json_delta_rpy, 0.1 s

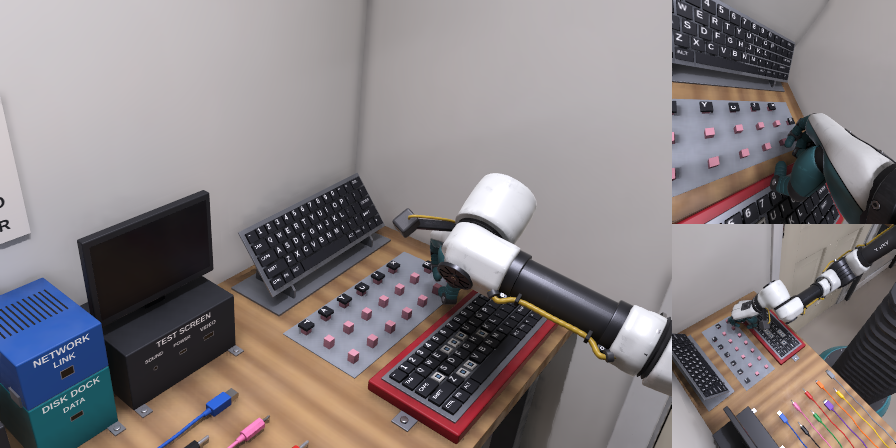R 469 -483 841, 2 -4 -100, 63 -78 4, 13, tips 18 27 107, 17 67 108, 7 44 74, -10 40 66, -21 39 59. Base. Camera 202 226 1360, 47 -73 -49, -82 -56 5

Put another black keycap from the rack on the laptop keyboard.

{"arm": {"position": {"x": 6.3, "y": -8.9, "z": 0.1}, "rotation": {"roll": 0.2, "pitch": 0.2, "yaw": 3.9}}}
